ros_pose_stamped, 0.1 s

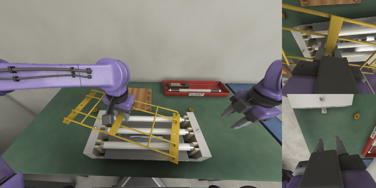R 319 -354 149, 0 0 -100, 99 12 0, 42. L 344 76 135, 0 1 -100, -30 -95 -1, 28. Base. Head 0 46. Camera 132 0 488, 70 0 -72, 0 -100 0
right_pose: {position: {x: 0.3186, y: -0.3539, z: 0.1487}, orientation: {x: 0.664, y: 0.748, z: 0.001, w: 0.002}}
right_gripper: {position: 0.0417}
left_pose: {position: {x: 0.3440, y: 0.0756, z: 0.1354}, orientation: {x: -0.988, y: 0.154, z: -0.001, w: 0.005}}
left_gripper: {position: 0.0282}
base: {forward: 0.0000, left: 0.0000, turn_left: 0.000}
head: {pan: -0.001, tilt: 0.799}

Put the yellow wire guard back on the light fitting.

right_pose: {position: {x: 0.3180, y: -0.3540, z: 0.1489}, orientation: {x: 0.664, y: 0.748, z: 0.002, w: 0.002}}
left_pose: {position: {x: 0.3235, y: 0.0146, z: 0.1374}, orientation: {x: -0.998, y: 0.070, z: -0.001, w: 0.001}}
left_gripper: {position: 0.0182}
head: {pan: -0.003, tilt: 0.800}
